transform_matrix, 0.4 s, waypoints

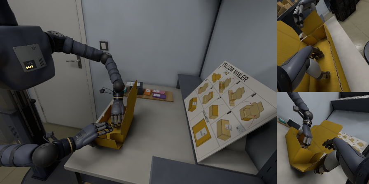R 508 -114 93, 40 58 -71, 40 59 70, 88, tips 14 -6 124, 21 97 126, 4 97 125, -12 97 122, -28 98 106. L 501 72 17, 1 0 -100, -23 97 -1, 60, tips 15 -8 124, 21 -83 125, 4 -84 125, -12 -85 121, -28 -87 109. Base. Camera 746 -518 564, -16 87 -47, 98 21 4
right matrix: -0.821 0.403 0.405 0.508 0.571 0.585 0.576 -0.114 -0.005 0.704 -0.711 0.093; gripper: 0.088; thumb: 0.014 -0.006 0.124; index: 0.021 0.097 0.126; middle: 0.004 0.097 0.125; ring: -0.012 0.097 0.122; little: -0.028 0.098 0.106
left matrix: -0.974 -0.228 0.008 0.501 -0.228 0.974 -0.003 0.072 -0.007 -0.005 -1.000 0.017; gripper: 0.060; thumb: 0.015 -0.008 0.124; index: 0.021 -0.083 0.125; middle: 0.004 -0.084 0.125; ring: -0.012 -0.085 0.121; little: -0.028 -0.087 0.109
base: 0.000 0.000 0.000

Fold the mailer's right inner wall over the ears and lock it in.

right matrix: -0.907 0.358 0.223 0.507 0.422 0.772 0.475 -0.062 -0.002 0.525 -0.851 0.114; gripper: 0.083; thumb: 0.016 -0.002 0.125; little: -0.028 0.097 0.106
left matrix: -0.974 -0.227 0.004 0.500 -0.227 0.974 -0.016 0.074 -0.001 -0.016 -1.000 0.007; gripper: 0.059; thumb: 0.015 -0.010 0.124; ring: -0.012 -0.085 0.122
